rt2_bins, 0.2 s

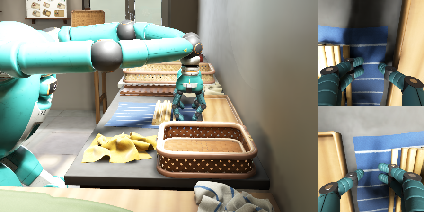R 658 -95 18, -2 -1 -100, -100 1 2, 27, tips 0 -23 145, 12 22 146, -12 22 146. L 663 62 17, -2 -1 -100, 100 -1 -2, 27, tips 0 23 145, 12 -22 146, -12 -21 146. Base. Camera 609 -1269 391, -4 96 -27, 100 4 0

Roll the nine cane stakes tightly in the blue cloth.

0 128 128 128 128 128 128 198 128 128 128 128 128 128 128 128 128 128 128 128 128 128 128 222 128 123 127 128 131 127 128 131 127 128 128 128
